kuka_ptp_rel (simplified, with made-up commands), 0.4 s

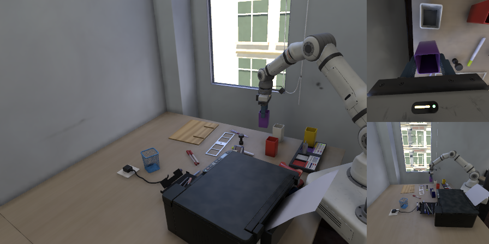R joints -5 46 79 0 54 137, 700 54 149, 1 0 -100, -74 68 0, 50. Torso joints 485. Base. Camera -523 786 785, 88 -19 -43, -26 -96 -9

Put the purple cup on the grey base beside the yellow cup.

PTP_REL {A1 2.02, A2 -11.89, A3 10.53, A4 -0.29, A5 1.32, A6 -28.49}
GRIP(45.7)
